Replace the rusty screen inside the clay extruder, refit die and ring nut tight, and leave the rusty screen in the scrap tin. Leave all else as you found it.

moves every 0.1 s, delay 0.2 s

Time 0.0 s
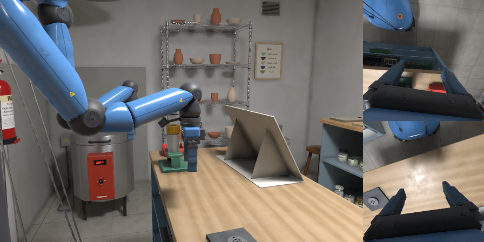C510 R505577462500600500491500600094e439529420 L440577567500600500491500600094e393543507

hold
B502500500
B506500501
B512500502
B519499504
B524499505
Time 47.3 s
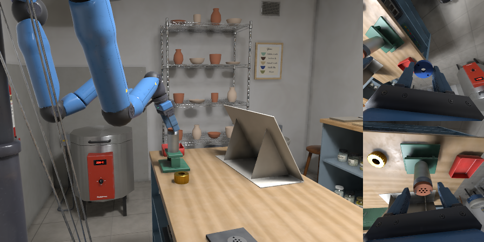C510 R490563547536592516459500591070e448532464 L438553571522596518417508555047e373538515

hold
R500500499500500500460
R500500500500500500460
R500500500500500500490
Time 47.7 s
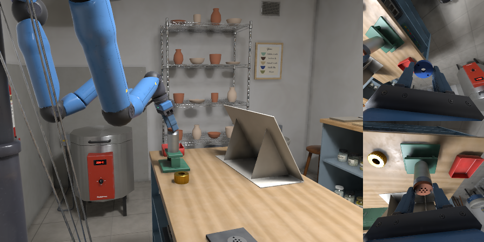C510 R490563547536592516459500591047e448532464 L438553571522596518417508555047e373538515

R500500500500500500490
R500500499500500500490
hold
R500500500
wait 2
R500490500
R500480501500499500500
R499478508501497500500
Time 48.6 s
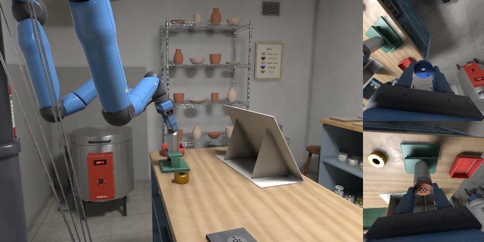C510 R490560547536592516459500591047e449532464 L438553571522596518417508555047e373538515

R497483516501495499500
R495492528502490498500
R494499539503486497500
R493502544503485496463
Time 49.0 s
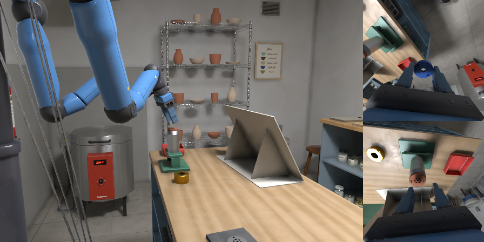C510 R489555554535591520451499587037e449529469 L438553571522596518417508555047e373538515

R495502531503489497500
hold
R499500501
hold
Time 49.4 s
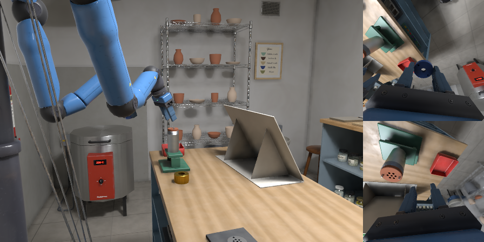C510 R487556567535589529439499579024e449527475 L438553571522596518417508555047e373538515

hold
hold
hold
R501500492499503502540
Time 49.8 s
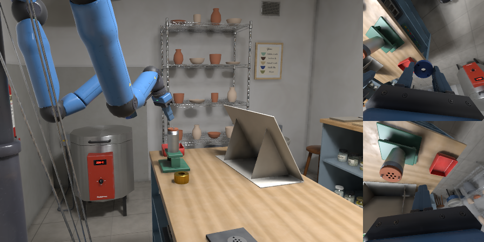C510 R487555566535589529439499579000e449527475 L438553571522596518417508555047e373538515

R503500482497506504540
R504501475496508505540
R505501472496510505540
R505501472496510505540
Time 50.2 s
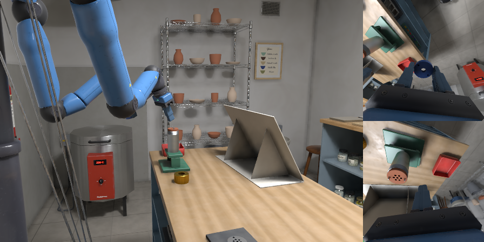C510 R488556560533592523445498583006e450528473 L438553571522596518417508555047e373538515

R504501474496509505540
R504501479496508505535
R503500486497505503500
R501500493498503501500
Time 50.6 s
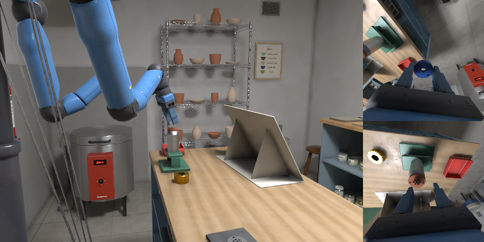C510 R490556549528595514457499590064e451529469 L438553571522596518417508555047e373538515

R500500497
hold
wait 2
R500508500
R500515500501500501500
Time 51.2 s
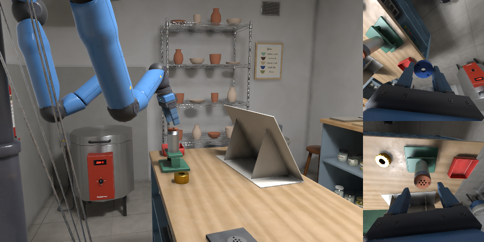C510 R490556547527595512459501591070e451529469 L438553571522596518417508555047e373538515

R499517499
R500515499
R500509500500499500500
hold
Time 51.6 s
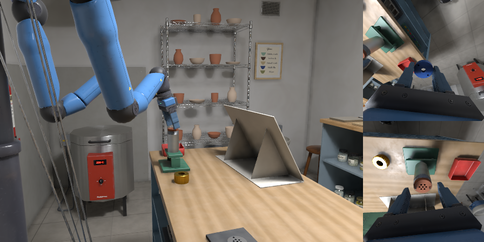C510 R490562547526596512459500591070e451530467 L438553571522596518417508555047e373538515

hold
R499499500500500500460
R499499500500500500460
R500500500500500500460
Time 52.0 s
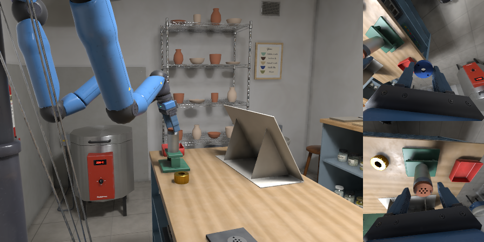C510 R490564547526596512459500591070e451530467 L438553571522596518417508555047e373538515

hold
R500500500500500500460
R500499500500500500460
R500499500500500500490
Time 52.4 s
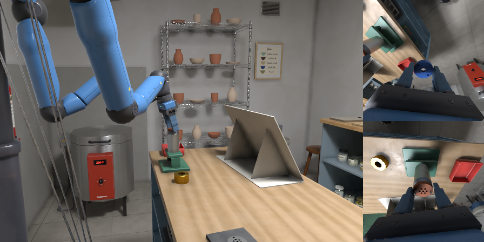C510 R490564547526596512459500591047e451530467 L438553571522596518417508555047e373538515

R500499500500500500490
R500500500501500500490
hold
R500500500500500500500
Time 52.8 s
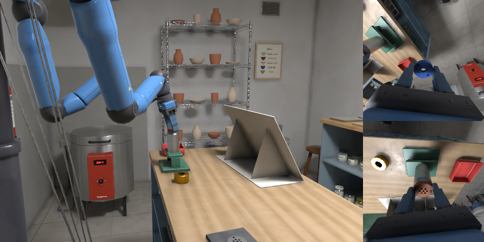C510 R490564547526596513459499591046e451530467 L438553571522596518417508555047e373538515

hold
hold
hold
hold
R500489500
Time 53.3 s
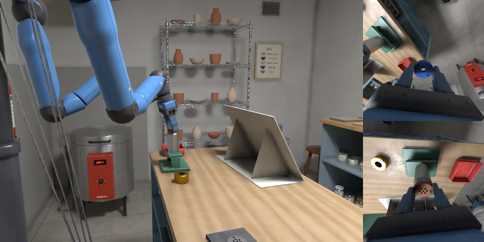C510 R490564547526596512459500591046e451530467 L438553571522596518417508555047e373538515

R499479501
R499475507501498499500
R498475515501495499500
R496476527501491498500
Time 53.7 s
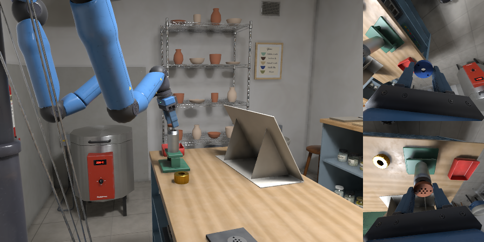C510 R490557548527595513458499591046e452529469 L438553571522596518417508555047e373538515

R494477539502487497500
R493478545503484496500
R493480546504484496500
R493485547504484496500
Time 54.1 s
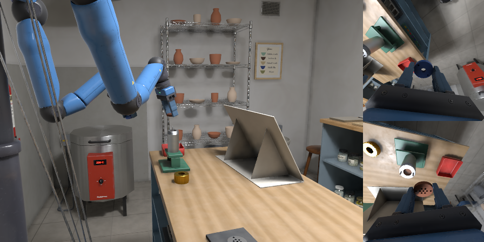C510 R488547563528594521442499581046e453523480 L438553571522596518417508555047e373538515

R492491547504484496500
R493503544504485497500
R494513538503486497500
R496515528503489498500
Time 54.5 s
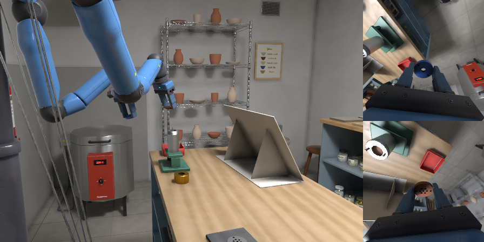C510 R485544584527591532424499565046e453515491 L438553571522596518417508555047e373538515

R497511517502493498500
R499505507501497499500
R499501501
hold
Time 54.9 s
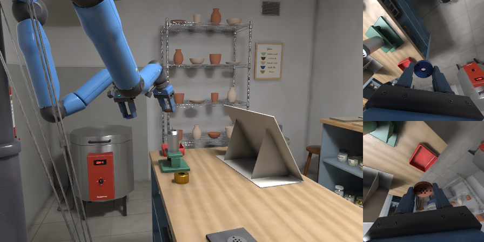C510 R484549593525590537417500556046e453511494 L438553571522596518417508555047e373538515

R500500499
hold
hold
R500501500 L500501500
R500506499e500507499 L500506500e500506500
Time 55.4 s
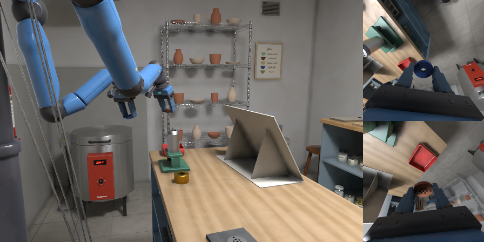C510 R484549593525590537417500556046e453511494 L438553571522596518417508555047e373538515

R500512499e500515499 L500513499e500514500
R500518499e500520499 L499519499e500520500
R500523501e500521499 L500523500e499521499
R500526501e500522499 L500526500e498521498
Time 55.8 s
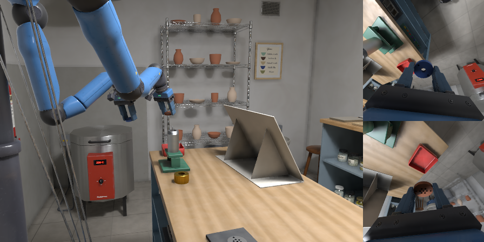C510 R484556593525590537417500556046e453517494 L438560571522596518417508555047e373543515

R500523500e500522499 L500523500e499521499
R500520499e500522499 L500519500e500521500
R500520499e500521499 L500520500e500521500
R499520499e500521499 L500521500e500521500
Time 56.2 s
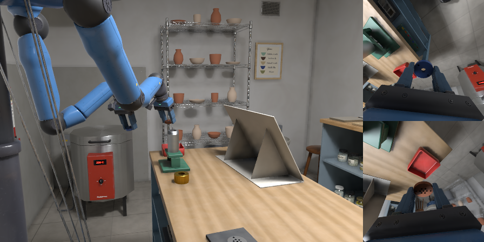C510 R484565593525590537417500556046e453526494 L438569571522596518417508555047e372552515

R499519500e500521500 L500519500e500520500
R500519500e500521500 L500519500e500520500
R500519500e500521500 L500520499e500520500
R500519500e500521500 L500520499e500521500
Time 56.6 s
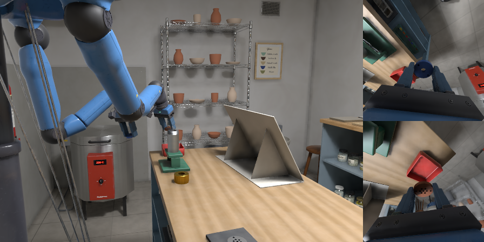C510 R484575593525590537417500556046e453535494 L438580571522596518417508555047e372561515

R500519500e500521500 L500519500e500521500
R500516499e500521500 L500516500e502520501
R500511499e500517500 L499511500e502517502
hold
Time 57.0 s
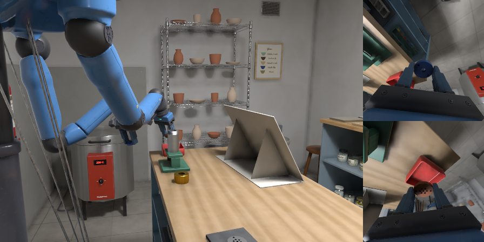C510 R484583593525590537417500556046e453544494 L438587571522596518417508555047e373570515

hold
L500500499
hold
hold
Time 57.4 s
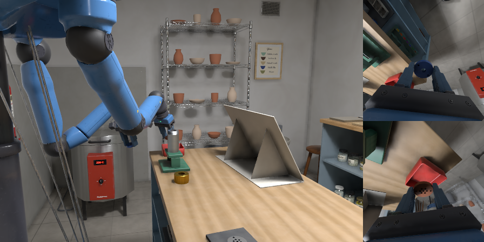C510 R484584593525590537417500556046e453546494 L438588571522596518417508555047e373572516

R504506508
R508512516
R510515521501501500500
R510517522
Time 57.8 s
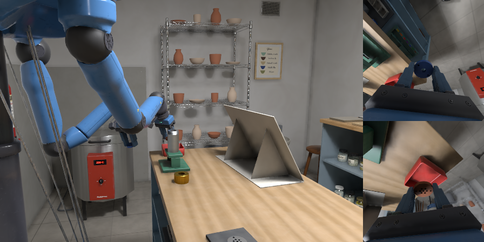C510 R486586596525590536417500556046e454543497 L438588571522596518417508555047e373572515

R508521516500501500500
R504524508
R501523503
R500519501
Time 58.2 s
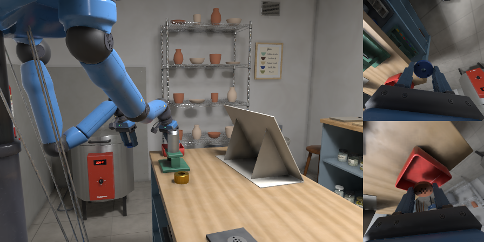C510 R489597603526590536418500558046e456534504 L438588571522596518417508555047e373572515

R499516500
R499512500
R499506500
R500502500
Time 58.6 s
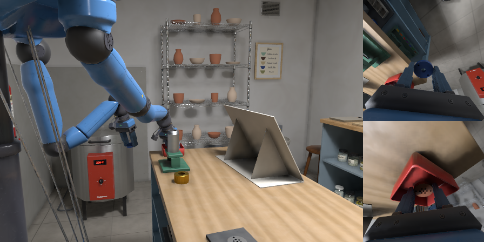C510 R489603603526590536418500558046e457530507 L438588571522596518417508555047e373572515

hold
hold
hold
hold
R500499500500500500510
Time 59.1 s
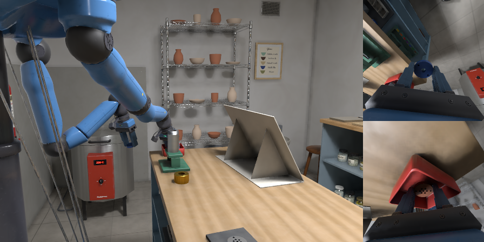C510 R489604603526590536418500558046e457529507 L438588571522596518417508555047e373572515

R500499500500500500508
hold
hold
hold
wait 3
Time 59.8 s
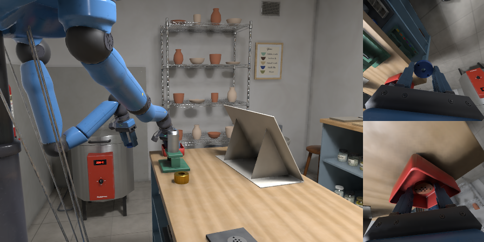C510 R489604603526590536418500558054e457529507 L438588571522596518417508555047e373572515

R500499499 L500498500
R500494499e499498498 L500493500e500494500
R500487499e500489499 L500487500e500487500
R499480500e499483499 L500481499e500481500
R499476499e499484497 L500476499e502480501
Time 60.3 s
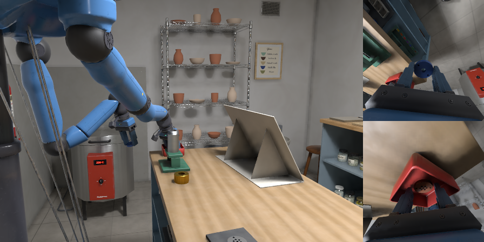C510 R489601603526590536418500558054e457527507 L438585571522596518417508555047e373570516

R499476499e499484498 L500475500e502479502
R500479499e500481499 L500478500e501480501
R500480500e500480500 L500480500e500480500
R500480500e500480500 L500481500e500480500
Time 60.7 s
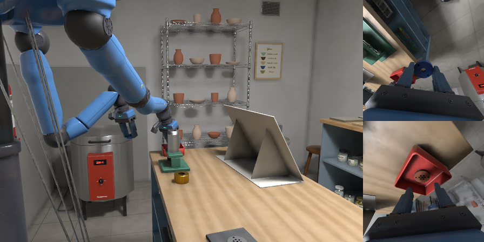C510 R489590603526590536418500558054e457520506 L438574571522596518417508555047e374561516

R500480500e500480500 L500480500e500480500
R500480500e500480500 L499480500e500480500
R500481500e500481500 L500480500e499480500
R500480500e500481499 L500480499e500480500
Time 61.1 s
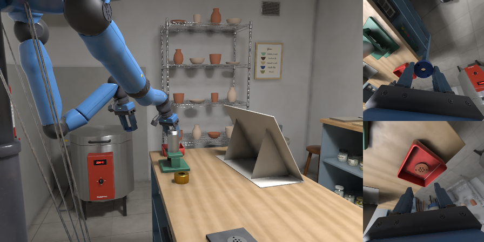C510 R489582603526590536418500558054e457511506 L438566571522596518417508555047e374552516

R500480500e500481499 L500480499e500480500
R500481500e500481500 L500481500e500480500
R500482500e500481500 L500481500e500481500
R500484500e500480500 L500484500e498481499
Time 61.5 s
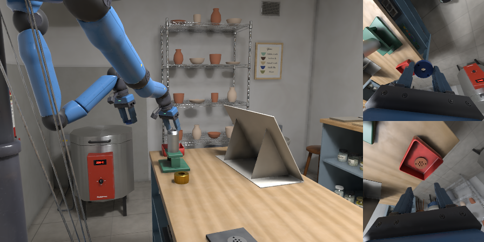C510 R489573603526590536418500558054e457502506 L438557571522596518417508555047e374544516

R500490500e500479502 L500490500e497483497
Re500489501 Le497491498
hold
hold
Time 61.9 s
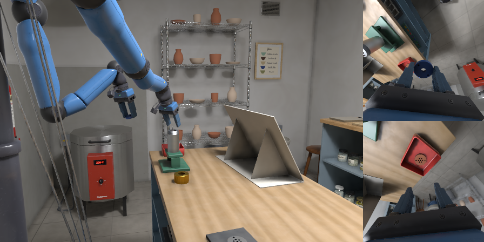C510 R489569603526590536418500558054e457495507 L438553571522596518417508555047e373537516

hold
hold
R504497489500501500500
R509495478500502500500
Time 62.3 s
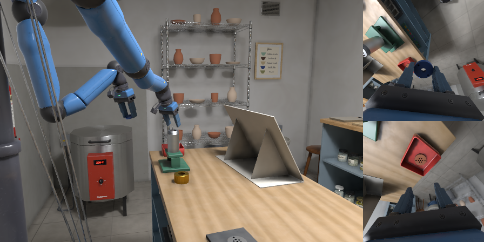C510 R489569603526590537418500558054e457495507 L438553571522596518417508555047e373538516

R514495467499503501500
R519493458499503501503
R521493452499504501500
R522492450499504501500
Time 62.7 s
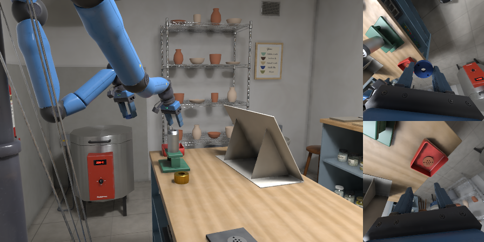C510 R495567590526590535420500561054e457512493 L438553571522596518417508555047e373538516

R522492450499504501500
R522492450499504501504
R521493450498504502500
R520495450498504502500
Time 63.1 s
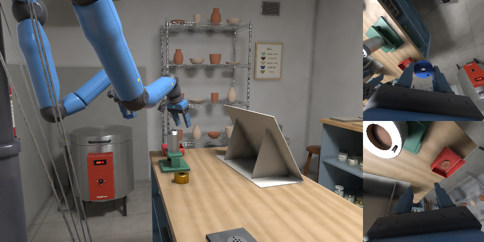C510 R505563565526591532425499566058e458524476 L438553571522596518417508555047e373538516

R519497448499505501500
R517500447499505501500
R515503447498504501500
R513505446498504501503
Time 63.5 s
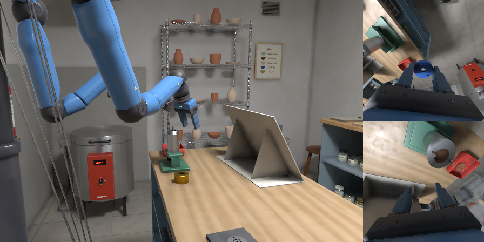C510 R512562546526592530429498570058e458531462 L438553571522596518417508555047e373538516

R511507446498504501500
R510510447499504501500
R508512447499505501500
R507512447498505501500
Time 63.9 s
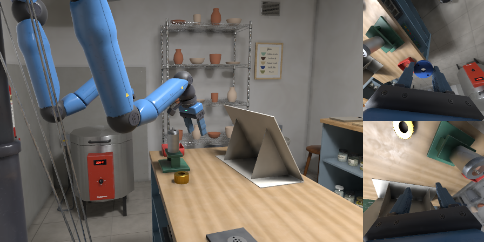C510 R517566519526593526434498575061e453536448 L438553571522596518417508555047e373538516

R507512447498504501500
R507513448499504501500
R507513448499504501503
R507513447498504501500
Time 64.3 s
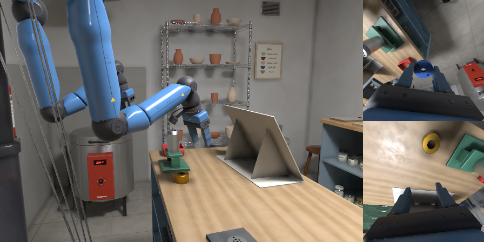C510 R520571496526594523438498579061e445538436 L438553571522596518417508555047e373538516

R507513447498504501500
R506513448499504501504
R506513448498505501500
R507513448498505501500
